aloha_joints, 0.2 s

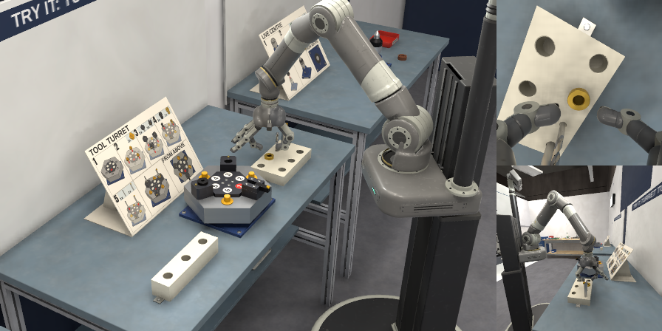R joints 38 38 -15 106 3 44 -62, 403 -404 875, -1 0 -100, 98 -18 -1, 43, tips 0 -34 158, 30 122 159, 0 32 160, -30 124 157. Torso joints 773. Base. Camera 699 1713 2133, -9 -84 -53, -99 10 1
[0.660, 0.667, -0.254, 1.849, 0.046, 0.775, -1.075, 0.28, 0.000, -0.034, 0.158, 0.030, 0.122, 0.159, 0.000, 0.032, 0.160, -0.030, 0.124, 0.157, 0.773, 0.000, 0.000, 0.000]

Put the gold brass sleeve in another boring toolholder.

[0.667, 0.692, -0.246, 1.848, 0.060, 0.747, -1.072, 0.28, 0.000, -0.034, 0.158, 0.030, 0.125, 0.156, 0.000, 0.033, 0.160, -0.030, 0.124, 0.157, 0.773, 0.000, 0.000, 0.000]
